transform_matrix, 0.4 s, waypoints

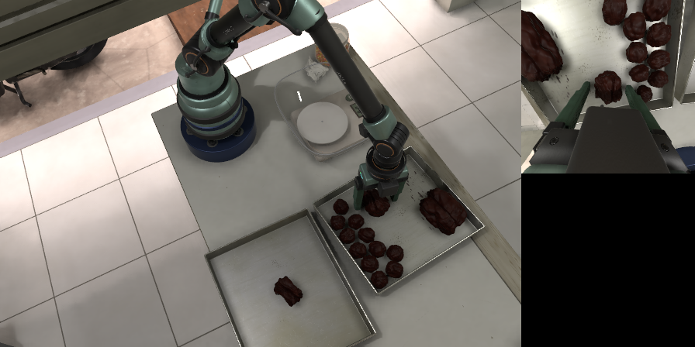R 394 -84 25, -1 0 -100, -85 -53 1, 67. Camera 413 -535 929, -26 42 -87, 93 34 -11
matrix: 0.530 -0.848 -0.010 0.394 -0.848 -0.530 0.002 -0.084 -0.007 0.007 -1.000 0.025; gripper: 0.067

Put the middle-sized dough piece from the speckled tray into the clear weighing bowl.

matrix: 0.530 -0.848 -0.008 0.394 -0.848 -0.530 0.002 -0.084 -0.006 0.005 -1.000 0.021; gripper: 0.048
